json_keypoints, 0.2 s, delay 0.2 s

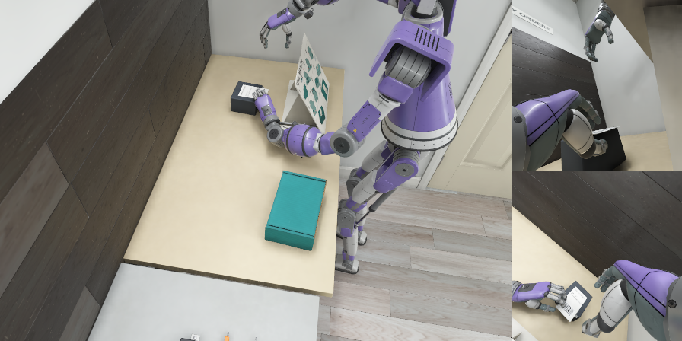R 488 -62 305, 0 0 -100, 94 34 0, 64, tips 15 8 125, 21 87 126, 4 87 126, -12 87 122. L 509 -4 79, 46 -77 -45, -51 19 -84, 31, tips 15 -24 124, 21 -70 125, 4 -70 125, -13 -70 122. Base. Camera 52 1220 1147, 24 -61 -76, -92 -38 1
{"right": {"points": [488.6, -61.6, 424.7, 448.9, -76.5, 304.8, 528.0, -47.9, 304.6], "thumb": [14.8, 7.6, 124.8], "index": [21.2, 86.5, 125.6], "middle": [4.1, 86.9, 125.5], "ring": [-12.5, 87.0, 122.0]}, "left": {"points": [454.2, 87.9, 133.3, 496.0, 0.9, 57.4, 522.0, -8.9, 100.3], "thumb": [15.2, -24.1, 123.9], "index": [20.8, -70.1, 125.4], "middle": [4.3, -70.2, 124.8], "ring": [-12.9, -70.5, 122.1]}, "base": [0.0, 0.0, 0.000]}

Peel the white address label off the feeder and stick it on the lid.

{"right": {"points": [488.6, -61.4, 424.9, 448.9, -76.3, 305.0, 528.0, -47.6, 304.8], "thumb": [14.8, 7.4, 124.8], "index": [21.2, 86.7, 125.6], "middle": [4.1, 86.5, 125.9], "ring": [-12.5, 86.8, 122.0]}, "left": {"points": [464.3, 68.2, 133.3, 506.1, -18.8, 57.6, 532.0, -28.7, 100.4], "thumb": [15.3, -23.8, 124.0], "index": [20.7, -70.2, 125.4], "middle": [4.3, -70.3, 124.8], "ring": [-12.8, -70.6, 122.0]}}
